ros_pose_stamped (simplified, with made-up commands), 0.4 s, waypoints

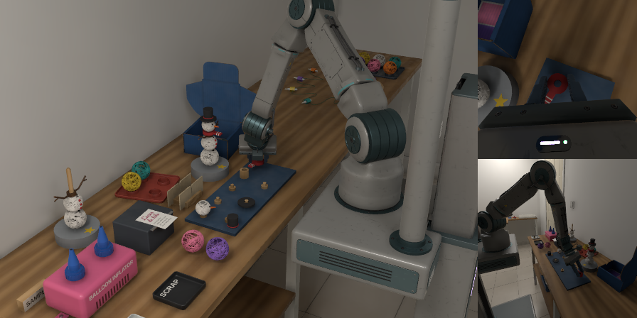R 491 -282 49, 25 -56 -79, -91 -42 1, 37. Base. Camera -260 1284 952, 41 -79 -46, -89 -46 -1
pose: {position: {x: 0.4908, y: -0.2820, z: 0.0489}, orientation: {x: 0.798, y: -0.509, z: 0.271, w: 0.176}}
gripper: {position: 0.0368}
base: {forward: 0.0000, left: 0.0000, turn_left: 0.000}

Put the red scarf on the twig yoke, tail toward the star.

pose: {position: {x: 0.5022, y: -0.2595, z: 0.1915}, orientation: {x: 0.817, y: -0.477, z: 0.279, w: 0.165}}
gripper: {position: 0.0338}
